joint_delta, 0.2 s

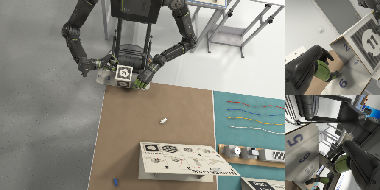R joints 32 31 -35 95 106 -98 -164, 371 -53 53, 10 91 -40, -97 0 -25, 0, tips 15 33 125, 24 51 126, 5 47 123, -10 43 56, -22 42 51. L joints 10 35 -37 118 2 -28 32, 478 68 33, 56 -34 -76, -64 40 -65, 22, tips 15 -21 124, 15 -73 125, 6 -43 74, -10 -40 66, -21 -39 59. Torso joints 375. Base. Camera 936 32 1101, -36 7 -93, -10 99 12

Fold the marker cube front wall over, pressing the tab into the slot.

R500499500499499500499512t499494500i500510500m500512501r500499501l500499501 L496498499494498502500517t501518501i500500500m500500500r500500500l501500500 B500500500
